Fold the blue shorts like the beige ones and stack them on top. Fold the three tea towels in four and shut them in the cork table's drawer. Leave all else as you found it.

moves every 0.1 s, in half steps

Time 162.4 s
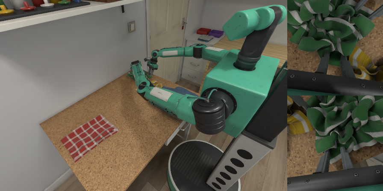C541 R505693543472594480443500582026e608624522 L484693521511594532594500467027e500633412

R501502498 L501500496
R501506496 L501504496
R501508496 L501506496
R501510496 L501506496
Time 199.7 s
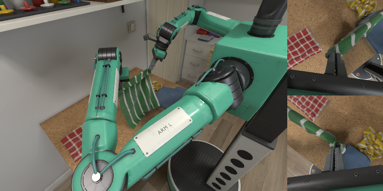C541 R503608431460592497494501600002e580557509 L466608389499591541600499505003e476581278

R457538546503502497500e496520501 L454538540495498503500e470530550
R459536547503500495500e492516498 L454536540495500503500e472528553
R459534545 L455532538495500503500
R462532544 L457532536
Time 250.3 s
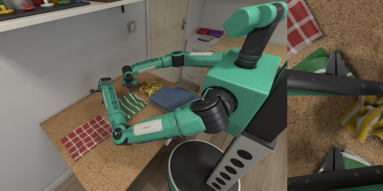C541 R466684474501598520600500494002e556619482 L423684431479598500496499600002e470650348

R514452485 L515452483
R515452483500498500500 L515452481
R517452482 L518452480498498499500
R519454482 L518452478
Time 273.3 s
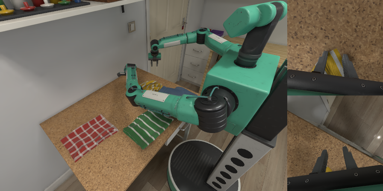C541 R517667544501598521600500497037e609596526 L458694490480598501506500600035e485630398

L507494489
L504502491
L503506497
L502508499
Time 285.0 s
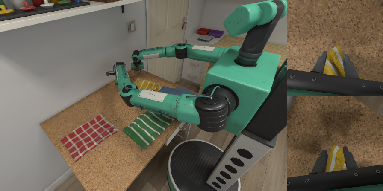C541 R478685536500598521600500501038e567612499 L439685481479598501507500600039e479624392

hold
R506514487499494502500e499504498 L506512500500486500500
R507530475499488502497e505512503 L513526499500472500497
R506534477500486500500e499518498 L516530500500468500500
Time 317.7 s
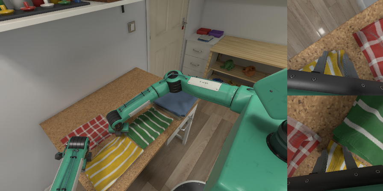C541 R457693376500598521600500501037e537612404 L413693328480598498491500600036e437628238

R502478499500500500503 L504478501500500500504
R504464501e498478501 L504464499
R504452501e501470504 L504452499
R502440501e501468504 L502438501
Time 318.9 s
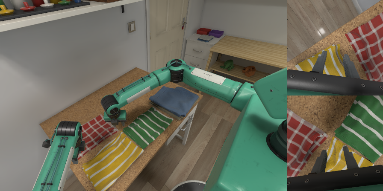C541 R456667376500598521600499501040e539597407 L412667328480598498491500600040e434618237

L504496499
L504496499
L504496501
L504496501
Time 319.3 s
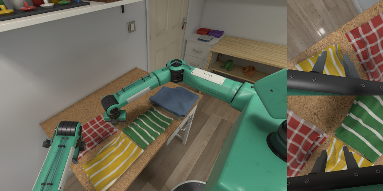C541 R457667376500598521600500501040e539597407 L413667328480598498491500600040e434618237

hold
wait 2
B499501498
B499503491
B498506480
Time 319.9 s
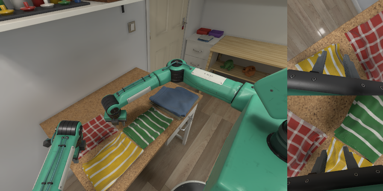C541 R457667376500598521600500500040e540597407 L413666329480598498492500600040e434618238

B497509469
R504498501 B496511459
B495513450
B494515442
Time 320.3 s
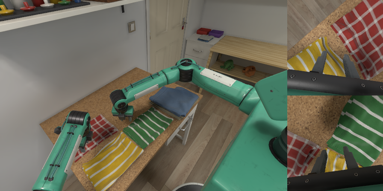C541 R468667386503598521599499489040e554597407 L418666344480598501504500600040e428618252

B494517435
B494519429
B494520424
B493521421
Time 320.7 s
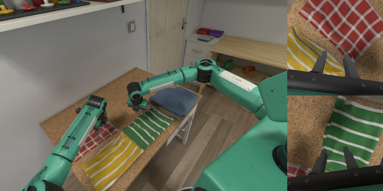C541 R490667401507598519595500468040e578597403 L432666370480598505524500597040e422618278

B493521420
B493521420
B493521422
B493520425
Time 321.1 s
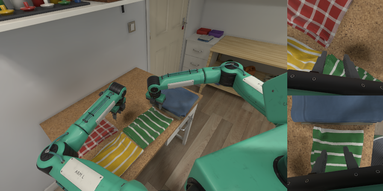C541 R514667410511598518586500449040e603597393 L452666392482598509544500590040e423618308

B494519429
B494517435
B494515442
B495513450
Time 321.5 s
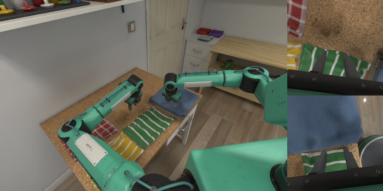C541 R541667415515598515572500431040e622597380 L477666411484598513563500578040e428618332

B496511459
L501498498 B497508469
B498505480
B500503491
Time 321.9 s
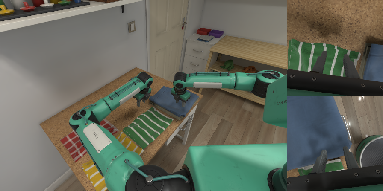C541 R553667415516598513565500424040e631597372 L489666418485598514570500571040e433618343

hold
hold
hold
hold
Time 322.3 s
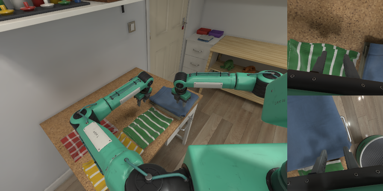C541 R554667415516598513565499424040e631597372 L489667418485598514571500571040e433618344

hold
hold
Re498508499 L501496498e505508505
Re498512499 Le503512505
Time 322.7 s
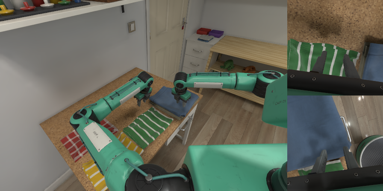C541 R554667415516598513565500424040e631597372 L489666418485598514571500571040e433619344

R502496499e498514499 Le503516505
Re498514499 Le505516505
Re498516499 Le504518507
Re498520499 Le504522507
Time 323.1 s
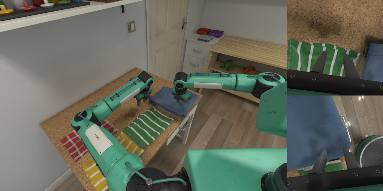C541 R554667415516598513565500424040e631600372 L489666418485598514571500571040e433622344

Re498522499 Le504524507
Re498520499 Le504522507
Re498520499 Le504524507
Re496522499 Le506524508
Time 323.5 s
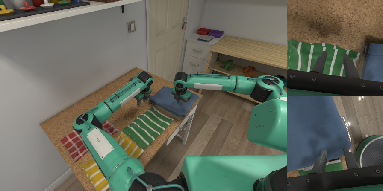C541 R554667415516598513565500424040e631604371 L489666418485598514571500571040e433627345

Re496522499 Le506522508
Re496520499 Le504522507
Re497522497 Le506524508
R501498496e497524497 Le506526508
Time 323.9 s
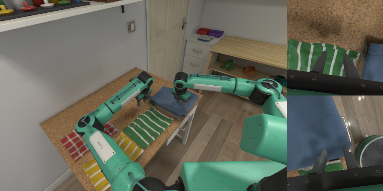C541 R554667415516598513565500424040e631608371 L489666418485598514571500571040e433631346

Re495524497 L503498497e506526508
Re494522498 Le506522508
Re496518499 Le507516506
R502498499e496512499 Le505512505
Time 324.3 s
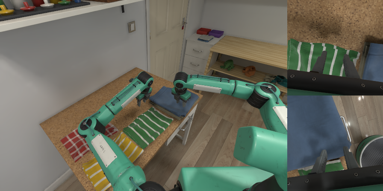C541 R554667415516598513565500424040e631612370 L489666418485598514570500571040e434636347

hold
hold
hold
hold
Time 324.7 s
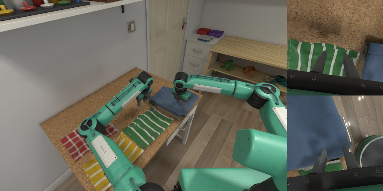C541 R554666415516598513565500424040e631612370 L489666418485598514571500571040e434636347

hold
hold
R539502479501496511500
R574502462501492519500
R594504457500490523500
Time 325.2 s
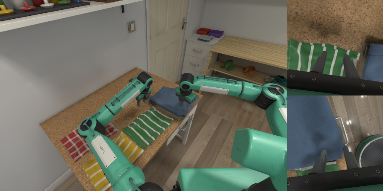C541 R561667411509599514567504426040e644614369 L489667418485598514571500571040e434637347

R585504458500490525497
R574508462500490525500
R567508466500490523500e602528459
R557510472500490523500e592528456
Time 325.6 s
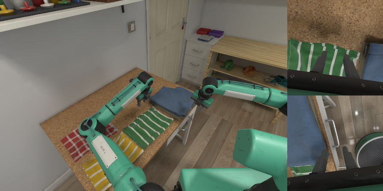C541 R577669404490598515571517431037e670620361 L489666418485598514570500571040e434637347

R547512477500490523500
R535514486500490523500 L501498498
R522514495502490523500
R512520503507492522500
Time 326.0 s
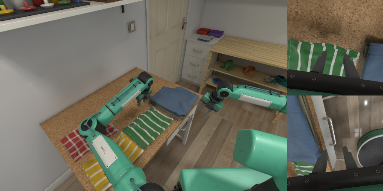C541 R585672401473595514572530437037e684627352 L489666418485598514571500571040e434637347

R504528507511496521500
R502540509513498520500
R500552508513498522500
R497564510513498522500
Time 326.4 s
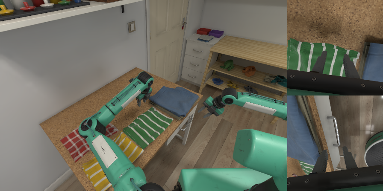C541 R586681403457588521567547442037e691637347 L489666418485598514571500571040e434637347

R497572510515498523497e522554473
R493580511515498523500e517552475
R493586511513498522500
R489592511513498520500
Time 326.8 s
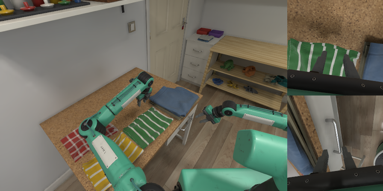C541 R585698406443577529559562449034e695649341 L489666418485598514571500571040e434637347

R489590511513498520500
R492558506509498513500
hold
hold
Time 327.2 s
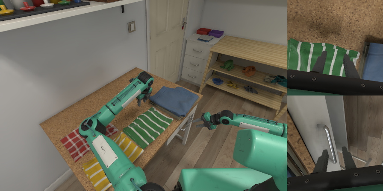C541 R583711408436570533553571454034e695658338 L489666418485598514571500571040e434637347

hold
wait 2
R500498500
R499498502
hold
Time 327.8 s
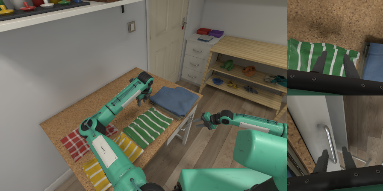C541 R583711408436570533553571454034e695658339 L489666418485598514571500571040e434637347

hold
hold
R486502505
R475508510
